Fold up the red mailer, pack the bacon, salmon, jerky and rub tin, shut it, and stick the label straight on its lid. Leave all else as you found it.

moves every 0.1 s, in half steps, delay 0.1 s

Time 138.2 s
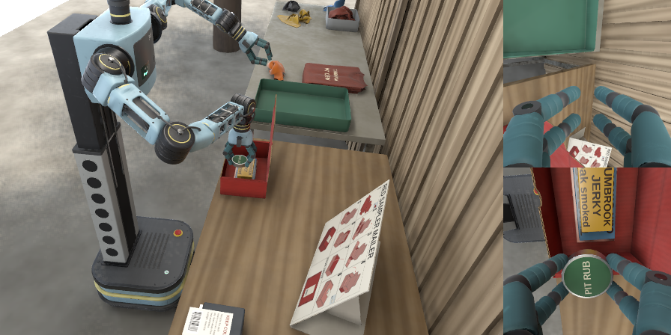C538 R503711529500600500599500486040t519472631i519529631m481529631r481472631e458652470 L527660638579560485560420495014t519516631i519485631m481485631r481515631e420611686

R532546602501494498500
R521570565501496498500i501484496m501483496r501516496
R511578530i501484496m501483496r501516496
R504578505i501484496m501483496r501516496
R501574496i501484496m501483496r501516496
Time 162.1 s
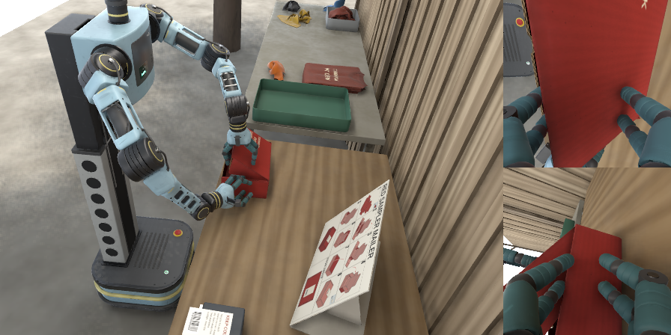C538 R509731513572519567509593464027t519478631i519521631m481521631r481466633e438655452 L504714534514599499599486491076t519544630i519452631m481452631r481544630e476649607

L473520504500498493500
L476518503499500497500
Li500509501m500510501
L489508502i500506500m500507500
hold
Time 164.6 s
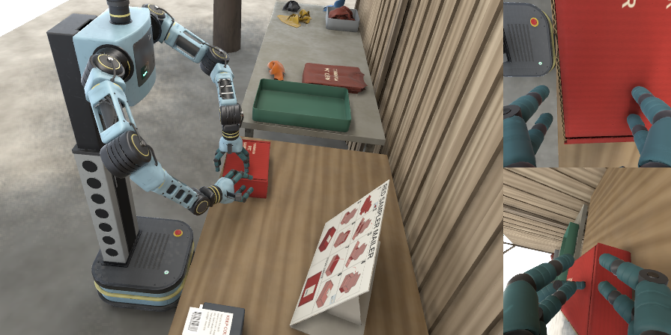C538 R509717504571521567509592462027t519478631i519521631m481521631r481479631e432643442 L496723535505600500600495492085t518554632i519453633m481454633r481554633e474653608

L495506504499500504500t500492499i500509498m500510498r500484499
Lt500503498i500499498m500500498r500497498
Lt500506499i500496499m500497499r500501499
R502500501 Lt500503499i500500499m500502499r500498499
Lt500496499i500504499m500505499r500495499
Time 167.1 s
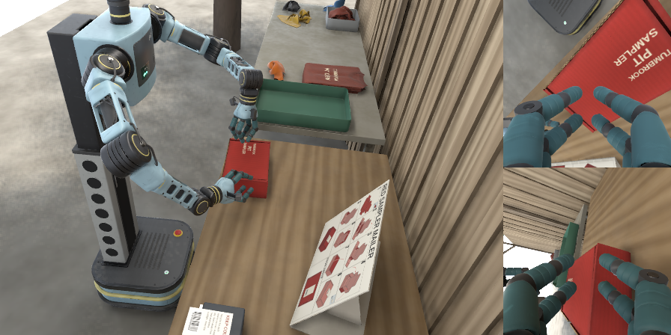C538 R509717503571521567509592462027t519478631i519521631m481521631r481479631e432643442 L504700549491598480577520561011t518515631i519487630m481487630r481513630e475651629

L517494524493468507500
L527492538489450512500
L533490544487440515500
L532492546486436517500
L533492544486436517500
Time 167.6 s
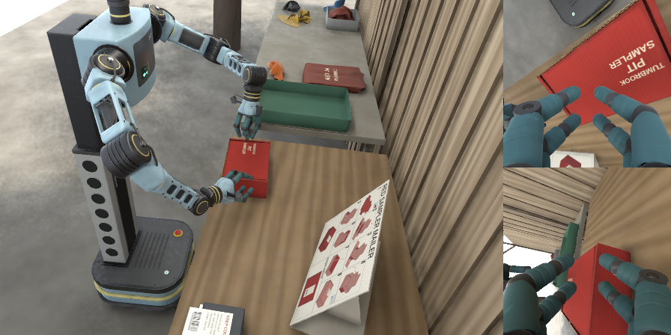C538 R509717503571521567509592462027t519478631i519521631m481521631r481479631e432643442 L509699554491596473559527576014t518515631i519485631m481485631r481515631e474652634

L532492541484436516500
L531494540484436516500
L525496534488446514500
L514496522492466509500
L505498511498484503500
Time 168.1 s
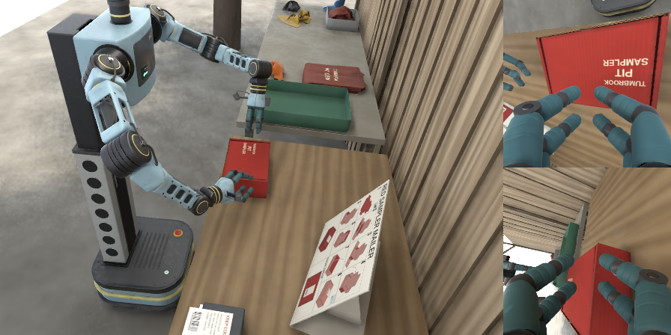C538 R509717503571521567509592462027t519478631i519521631m481521631r481479631e432643442 L516698562495591459515541590014t518515631i519485631m481485631r481515631e469655643

hold
hold
hold
hold
B499494499
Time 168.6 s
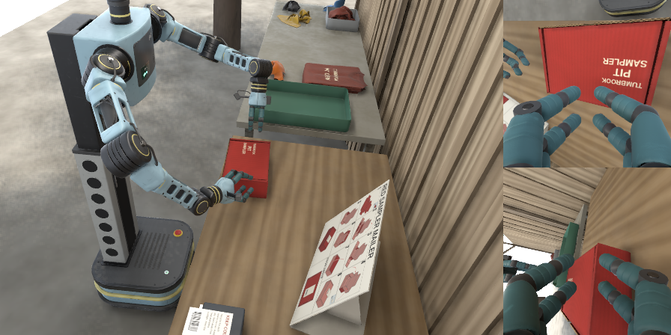C538 R509717503571521567509592462027t519478631i519521631m481521631r481479631e432643442 L517698563497591458507542591014t518515631i519485631m481485631r481515631e469655644

B498482496
B497468493
B497457490
B496449489
L499498494500500500500 B495446488
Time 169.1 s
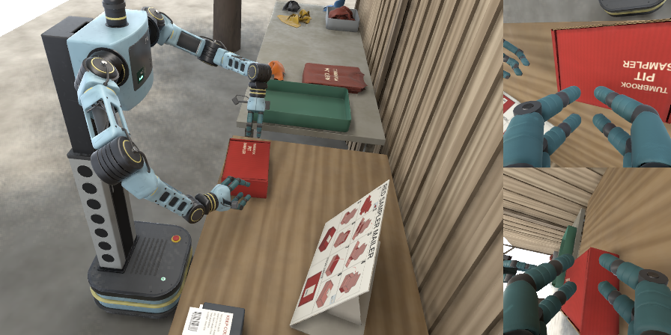C538 R506716494572521566509592461027t519478631i519521631m481521631r481479631e427643429 L515698553496591458509542590014t518515631i519485631m481485631r481515631e468655631

B495447489
B495452489
B496460491
B497472494
B499485497
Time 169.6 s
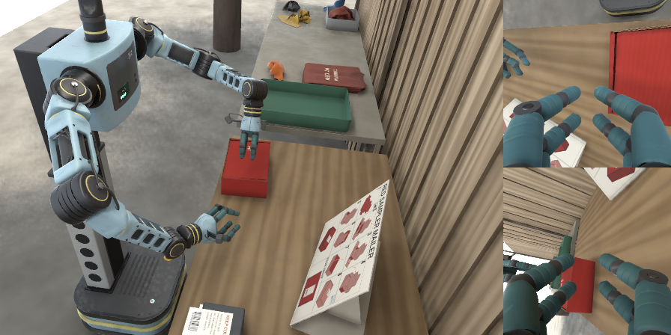C538 R497717458575521563507592461027t519478631i519521631m481521631r481479631e417643402 L509697517494591458513542590014t518515631i519485631m481485631r481515631e466655602

hold
hold
hold
hold
L495498494
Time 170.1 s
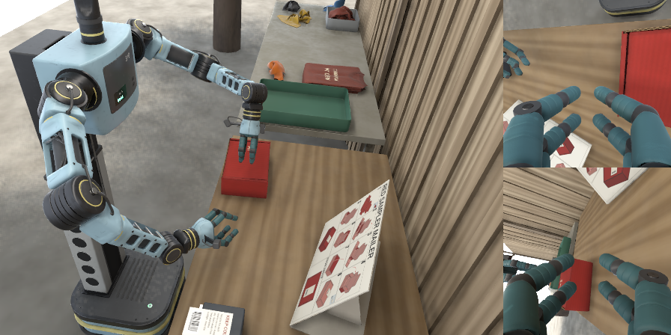C538 R497716456575521563507592461027t519478631i519521631m481521631r481479631e416643398 L509698514494590458513543590014t518515631i519485631m481485631r481515631e465655598

hold
hold
hold
R495498497i500499500m500499500r500501500
R472498459502502501500t500501500i500496499m500496499r500503499
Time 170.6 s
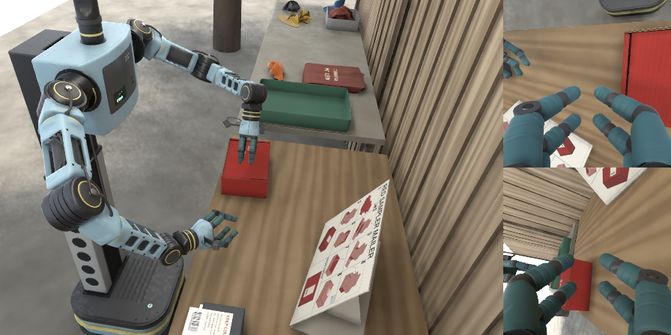C538 R496717454575521563507592461027t519478631i519521631m481521631r481479631e416643398 L508698513494591458513542590014t518515631i519485631m481485631r481515631e465655597

R447496418503502502500t500506499i500489497m500489497r500511497
R429496388504504505500t500502500i500496499m500496499r500503499
R422494376507506507500t500507498i500490497m500490497r500510497
R422496374509508511500t500498501i500506502m500506502r500495502
R423496372513510513500r500494502
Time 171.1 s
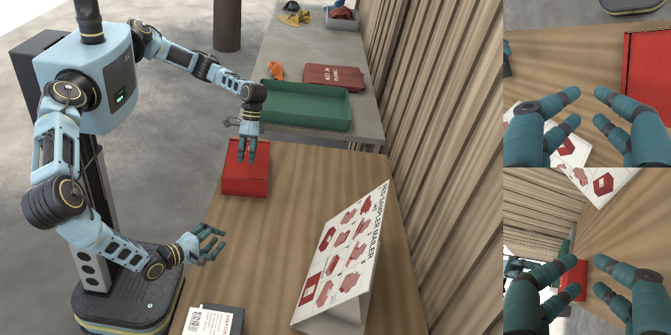C538 R486716438576522561503593463015t519482630i519514629m481514629r481486629e407638394 L508698513494591458513542590014t518515631i519485631m481485631r481515631e465655597

R426496374515512517500
R426496374518514520500
R427496373520518524500
R429498371523520526500
R431498370526524530500
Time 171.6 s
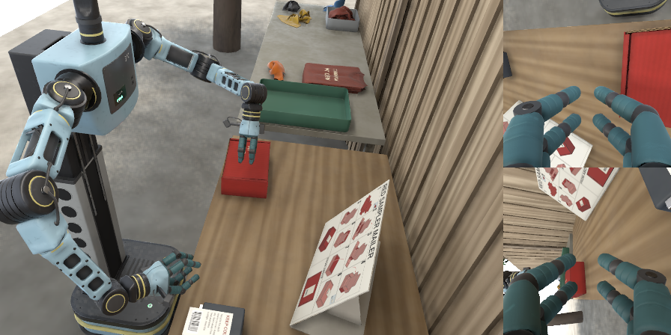C538 R471716410578525557488596474024t519480631i519520631m481520631r481480631e396633391 L508698513494591458513542590014t518515631i519485631m481485631r481515631e465655597

R439502370529526532500
R460508378531528536500
R483516394531528536500
R499514431522520527500
R503508468
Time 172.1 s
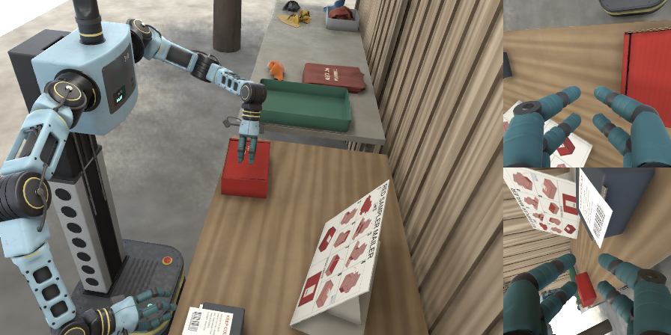C538 R459717383581533548462593500024t519480631i519520631m481520631r481480631e394634391 L508698513494591458513542590014t518515631i519485631m481485631r481515631e465655597

R501502491
R500498500500502500500
hold
hold
R517514514
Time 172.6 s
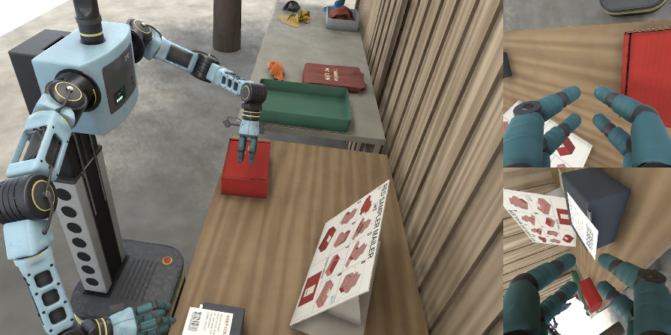C538 R460718378581536546457590506024t519480631i519520631m481520631r481480631e396635392 L508698513494591458513542590014t518515631i519485631m481485631r481515631e465655597

R533528525
R543532532
R542528531
R541522528
R536518525
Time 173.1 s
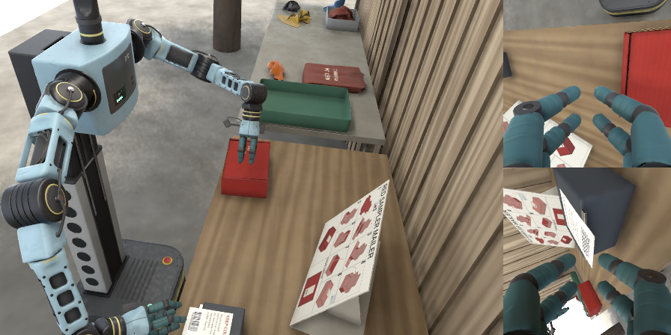C538 R465723382581536546457590506024t519480631i519520631m481520631r481480631e400639393 L508698513494591458513542590014t518515631i519485631m481485631r481515631e465655597

R525510517
hold
hold
Rt500505500i500494500m500494500r500505500
R498498503
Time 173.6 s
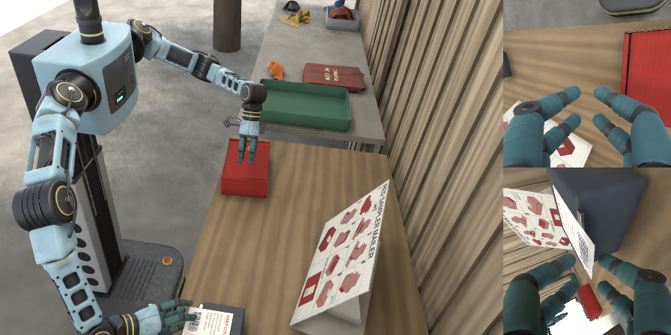C538 R471726385581536546457590506024t519480631i519520631m481520631r481480631e403641394 L508698513494591458513542590014t518515631i519485631m481485631r481515631e465655597

Rt500505500r500505500
Rt500505500i500494500m500494500r500505500
Rt500505500i500494500m500494500r500505500
Rt500505500i500494500m500494500r500505500
Rt500505500i500494500m500494500r500505500
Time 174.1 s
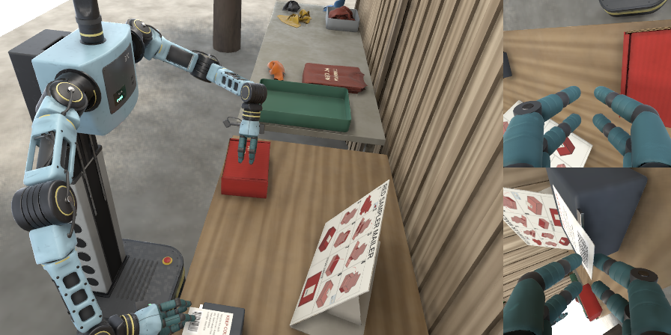C538 R471726385581536546457590506008t519488631i519512631m481512631r481487631e403641394 L508698513494591458513542590014t518515631i519485631m481485631r481515631e465655597

Rt500505500i500494500m500494500r500505500
R498494503t500505500r500505500
R492482504t500501499i500498499m500498499r500501500
R485466504t500510495i500484491m500485492r500514493
R481448504t500519489i500471481m500472482r500527483
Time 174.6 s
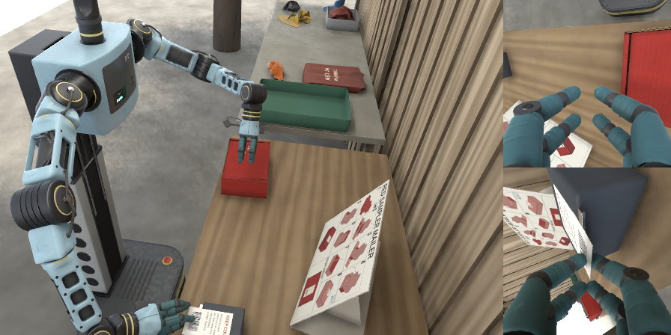C538 R471725386581536546457590506000t519493632i519507632m481506632r481492632e403640394 L508698513494591458513542590014t518515631i519485631m481485631r481515631e465655597

R475432505499500497500t500524485i500465473m500466473r500534474
R469418506500500493500t500523485
R472412505500500490500t500523485i500466474m500467474
R479434505r500533475
R491464503499498494500
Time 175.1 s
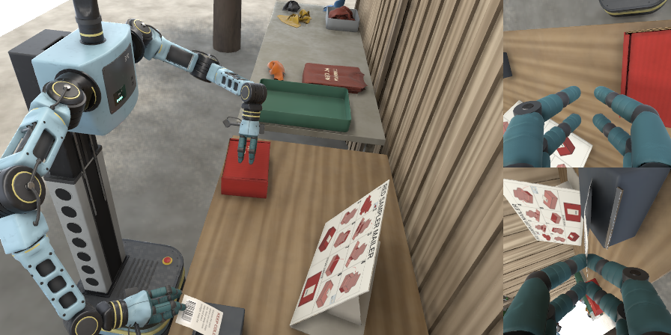C538 R466711386582534545459591506000t519495630i519505630m481503630r481494630e389629391 L508698513494591458513542590014t518515631i519485631m481485631r481515631e465655597

hold
hold
hold
hold
hold
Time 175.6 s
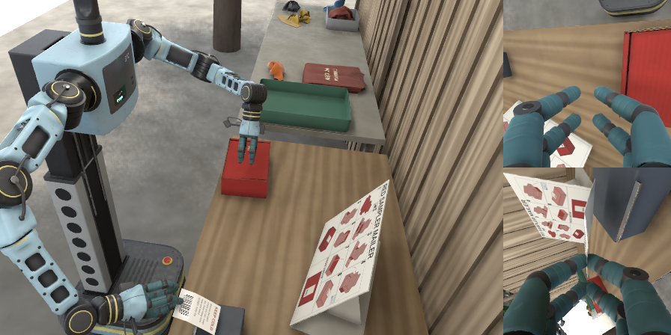C538 R466707386583532546461592505000t519495630i519505630m481503630r481494630e386627391 L508698513494591458513542590014t518515631i519485631m481485631r481515631e465655597

hold
R496496502
hold
hold
hold
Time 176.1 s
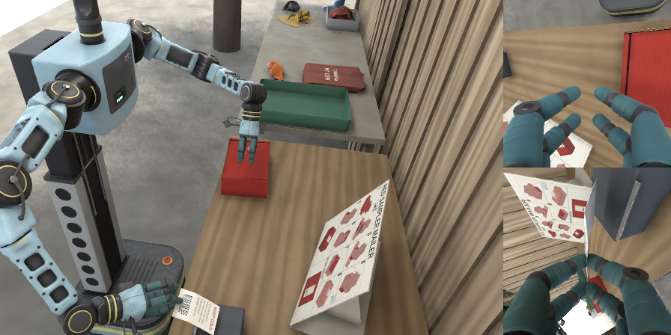C538 R465707386583532546461592506000t519495630i519505630m481503630r481494630e385627391 L508698513494591458513542590014t518515631i519485631m481485631r481515631e465655597

R536486532 L506504548500498500500t500494500i500505500m500504500r500495500
R573476563501498498500 L516512593500496500500
R586470600499498497500 L524516631500494500500t500494500i500505500m500505500r500495500
R575472624499498497500 L526518642t500494500i500505500m500505500r500495500
R556476641499498497500 L526516642500496500500t500494500i500505500m500504500r500495500
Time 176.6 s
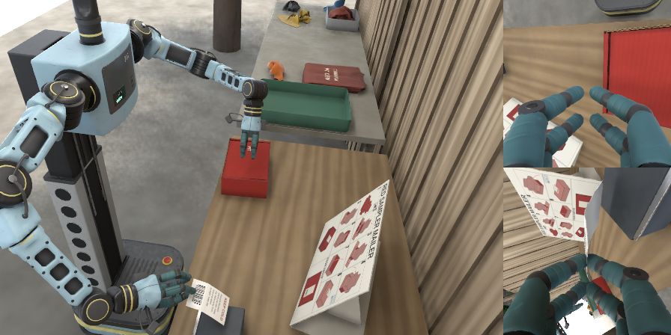C538 R475704394583531547462592506000t519495630i519505630m481503630r481494630e386627390 L511699525495591458512542590004t518510631i519489631m481489631r481511631e462655605

R542482648499496497500 L526516639500494500500i500505500m500505500r500495500
R531486652 L524518638i500504500m500505500r500496500
R526490653499496497500 L524518631500494500500t500495498i500506498m500505498r500494498
R520492655 L516512593t500496498r500495498
R516494657 L509506550m500503498
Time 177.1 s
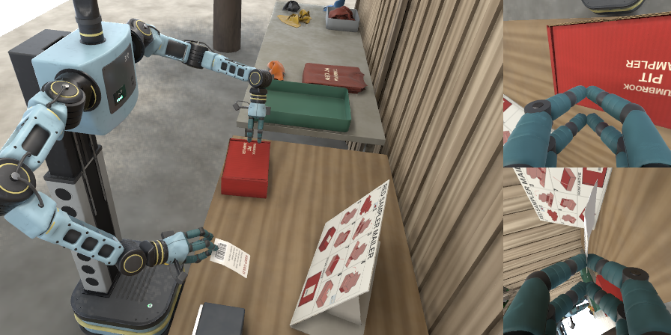C538 R484701422583530548463593505000t519495630i519505630m481503630r481494630e389627390 L516703552496590457509543590000t518506632i519492632m481493632r481507632e454652619

R512494656500496500500 Lm500504498
R510496655e566536509 Lt500496498i500506497m500505498r500495497
R508496654499496497500e579540516
R507496655e589544522
R506498654e597552535 Lr500495498
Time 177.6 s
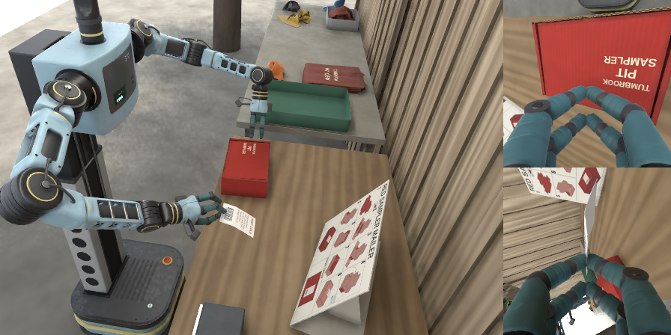C538 R488700455582529549464593504000t519495630i519505630m481503630r481494630e401634392 L518704561497590457507543590000t518505631i519493632m481493631r481506631e452651621

R506500654e604554547 Lt500497498
R503500655e609554560
R501500654498498499500e609556575
R501502654e604556589 Li500505498
R501502654e596556600
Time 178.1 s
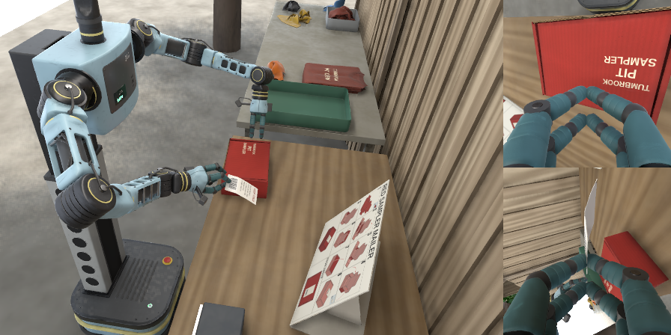C538 R490699489582528550465594504000t519495630i519505630m481503630r481494630e423645402 L518704561497590458507543590000t518505631i519493631m481493631r481506631e452651621

R501502654e586554612
R501502654e574552621 Lt500497499
R503504655e561548630 Li500504498
R504506653e548544635 Lm500504498
R511512650e536538639
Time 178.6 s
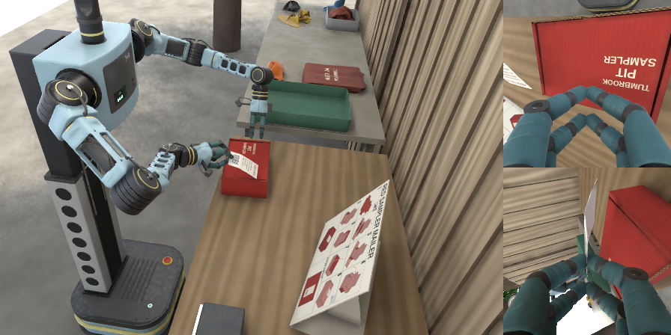C538 R492700522582528550466594503000t519495630i519505630m481503630r481494630e441657426 L518704561497590458507543590000t518506631i519493631m481493631r481506631e452651621

R515516641 Lt500498498
R513512598 Lr500496498
Li500504498
hold
hold
